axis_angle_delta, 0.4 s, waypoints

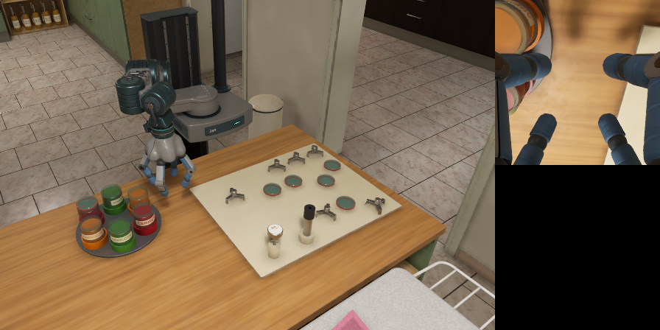R 478 -334 115, 0 -1 -100, 66 75 0, 72, tips 0 -46 157, 45 0 158, 0 45 158, -45 0 158. Base. Camera 1382 -676 847, -67 46 -58, 56 83 0

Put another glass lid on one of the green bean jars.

position: 5.3 15.1 -0.6; rotation: 0.97 0.22 0.00 0.5; gripper: 7.2; thumb: 0.0 0.0 0.0; index: 0.0 0.0 0.0; middle: 0.0 0.0 0.0; ring: -0.1 0.0 0.0
base: 0.0 0.0 0.0
